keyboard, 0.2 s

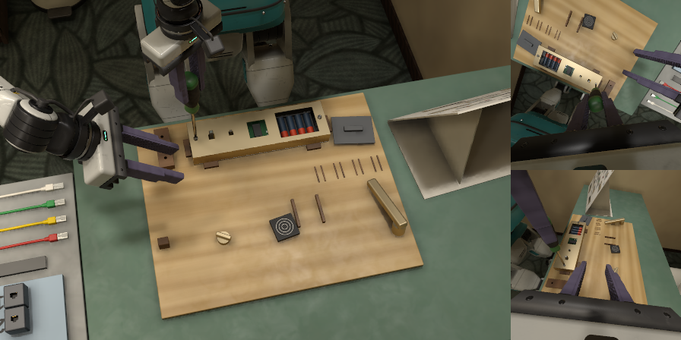R -119 924 477, 69 71 15, 21 0 -98, 46. L -91 880 601, 1 100 -2, -68 -1 -73, 29. Base. Camera 1904, 2 89 45, 100 -3 0

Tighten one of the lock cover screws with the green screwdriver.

L> x10
